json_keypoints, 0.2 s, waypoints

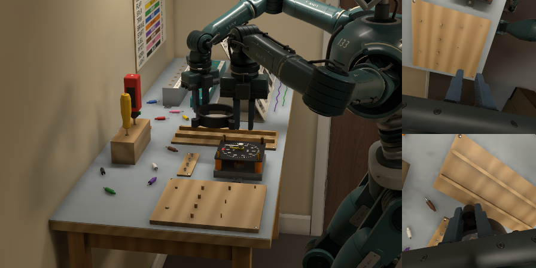R 528 -126 99, -1 -1 -100, -71 -71 1, 20. L 348 281 218, 0 0 -100, -100 -1 0, 21. Base. Camera 181 1768 809, 17 -91 -38, -98 -18 -1
{"right": {"points": [528.3, -124.2, 219.2, 542.0, -111.4, 99.0, 513.3, -139.9, 99.5]}, "left": {"points": [348.6, 281.6, 337.8, 327.7, 281.0, 217.9, 368.6, 281.6, 217.7]}, "base": [0.0, 0.0, 0.000]}

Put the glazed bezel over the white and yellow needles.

{"right": {"points": [501.5, -86.6, 219.1, 510.2, -77.5, 98.9, 489.9, -97.7, 99.3]}, "left": {"points": [348.2, 281.8, 338.0, 327.3, 281.2, 218.1, 368.2, 281.7, 217.9]}, "base": [-0.1, 0.1, 0.000]}
